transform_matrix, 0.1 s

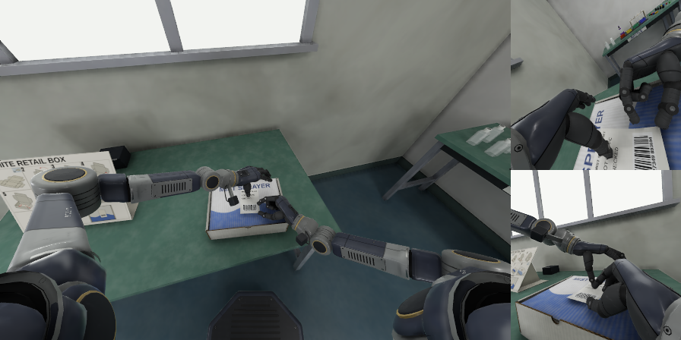R 433 -21 876, 21 85 -48, 83 11 55, 9, tips 15 30 124, 15 64 125, 6 44 74, -10 40 66, -21 39 60. L 527 -12 880, 18 -31 -93, -48 80 -36, 96, tips 15 5 123, 21 -106 124, 4 -106 125, -13 -107 122, -28 -104 102. Base. Head 0 48. Camera 109 -1 1453, 67 0 -74, 0 -100 0
right matrix: -0.523 0.827 0.206 0.433 0.510 0.110 0.853 -0.021 0.683 0.551 -0.479 0.876; gripper: 0.009; thumb: 0.015 0.030 0.124; index: 0.015 0.064 0.125; middle: 0.006 0.044 0.074; ring: -0.010 0.040 0.066; little: -0.021 0.039 0.060
left matrix: -0.861 -0.477 0.176 0.527 -0.509 0.803 -0.309 -0.012 0.006 -0.356 -0.934 0.880; gripper: 0.096; thumb: 0.015 0.005 0.123; index: 0.021 -0.106 0.124; middle: 0.004 -0.106 0.125; ring: -0.013 -0.107 0.122; little: -0.028 -0.104 0.102
base: 0.000 0.000 0.000
head: 0.001 0.839

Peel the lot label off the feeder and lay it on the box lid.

right matrix: -0.522 0.827 0.206 0.434 0.511 0.110 0.853 -0.021 0.683 0.551 -0.480 0.876; thumb: 0.016 0.029 0.124; index: 0.015 0.063 0.125; middle: 0.006 0.044 0.075; little: -0.021 0.039 0.059
left matrix: -0.864 -0.467 0.186 0.524 -0.503 0.802 -0.324 -0.012 0.002 -0.373 -0.928 0.869; thumb: 0.016 0.012 0.121; index: 0.022 -0.106 0.124; middle: 0.004 -0.105 0.126; little: -0.028 -0.105 0.102
